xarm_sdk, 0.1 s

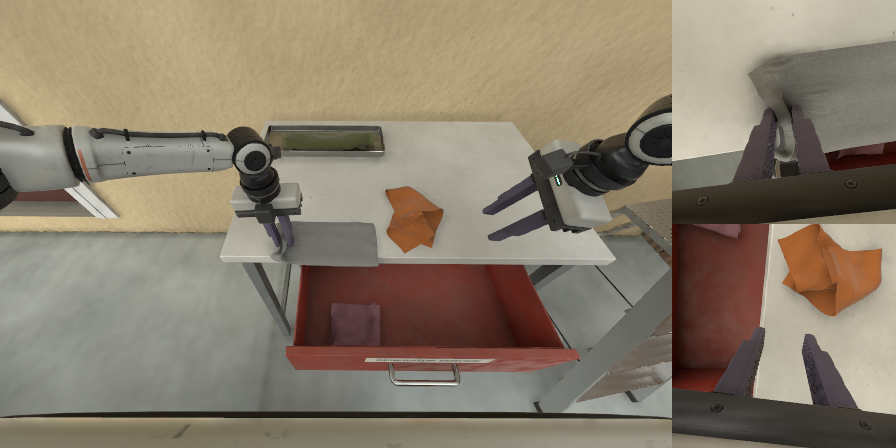R 458 -310 933, 26 17 -95, 96 -3 26, 45. L 497 126 813, 0 -7 -100, 0 -100 7, 20. Base. Head 0 52. Camera 144 0 1328, 62 0 -79, 0 -100 0
right.set_servo_cartesian([457.8, -310.0, 932.7, 164.7, -10.1, 90.9])
right.set_gripper_position(297)
left.set_servo_cartesian([497.5, 126.0, 813.5, 175.9, -0.1, 0.1])
left.set_gripper_position(131)
base.move(0.0, 0.0, 0.0)
head.move(0.1, 51.9)

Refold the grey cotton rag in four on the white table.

right.set_servo_cartesian([458.3, -310.2, 932.3, 164.7, -10.1, 90.8])
left.set_servo_cartesian([496.5, 120.4, 810.4, 173.9, -0.1, -0.4])
left.set_gripper_position(91)
base.move(-0.1, 0.0, 0.0)
head.move(0.1, 52.1)
